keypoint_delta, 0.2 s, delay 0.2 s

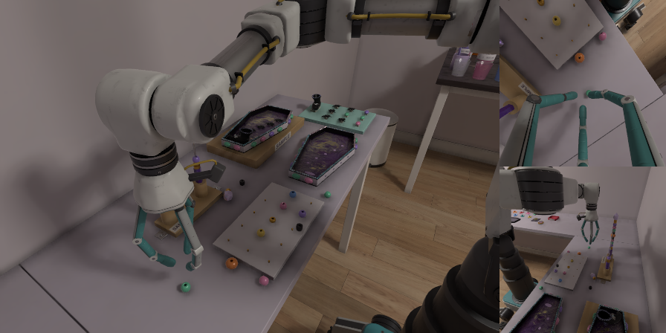R -131 423 327, 1 100 0, -24 1 -97, 25, tips 0 -19 199, 17 9 200, -16 10 199. Camera 492, -2 57 82, 100 3 0

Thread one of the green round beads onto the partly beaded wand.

R500532482498501505496501496t500500500i500500500m500500500
